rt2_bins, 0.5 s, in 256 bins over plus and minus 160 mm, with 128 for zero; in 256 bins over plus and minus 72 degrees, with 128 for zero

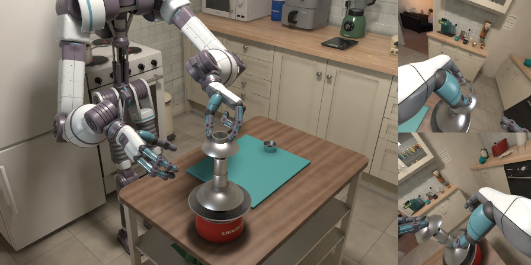R 760 -326 298, 55 69 -46, 78 -62 0, 100, tips 21 -3 153, 30 118 155, 6 118 155. L 829 -189 356, 38 -64 -67, -86 -51 0, 26, tips 21 -25 153, 22 -87 155, 9 -56 79. Base. Camera 1543 -893 929, -66 57 -49, 66 75 -1

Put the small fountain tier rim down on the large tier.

0 128 128 128 128 128 128 41 128 128 128 128 128 128 128 128 128 128 128 89 127 128 128 232 128 128 128 128 128 128 128 128 128 128 128 128
